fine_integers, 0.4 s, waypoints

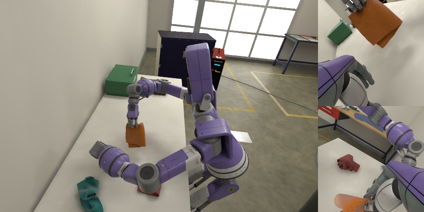R 442 -83 211, -10 4 -99, 4 100 3, 1, tips 12 33 125, 22 48 125, 3 50 127, -13 47 121. L 567 97 88, 7 -3 -100, 6 100 -3, 40, tips 15 -19 124, 21 -74 125, 4 -75 125, -12 -75 122. Base. Camera 318 872 991, -1 -84 -54, -99 -5 9
44172,-8348,21098,-521,-30404,-508,77,1245,3310,12485,2151,4794,12490,259,4981,12687,-1252,4670,12139,56719,9729,8791,851,30696,-482,4035,1486,-1902,12431,2077,-7389,12519,374,-7485,12544,-1220,-7452,12183,0,0,0

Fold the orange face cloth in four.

47940,-8126,18036,-559,-30417,-511,0,1980,7259,10544,1867,2693,11439,550,3556,11864,-1242,4740,12116,56734,9753,8816,849,30699,-490,4025,1488,-1856,12414,2144,-7394,12520,377,-7480,12547,-1288,-7442,12201,7,19,0
